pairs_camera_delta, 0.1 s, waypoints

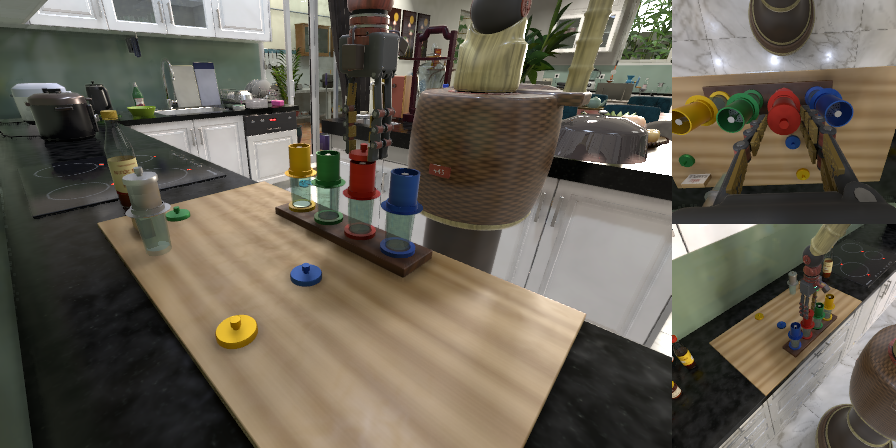R 52 -146 602, -1 90 43, 69 32 -65, 54. Camera 341, 1 -90 -43

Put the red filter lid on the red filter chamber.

position x=-1 y=+7 z=+3 rotation rx=-0.2 ry=-0.3 rz=+0.1 grip=-9
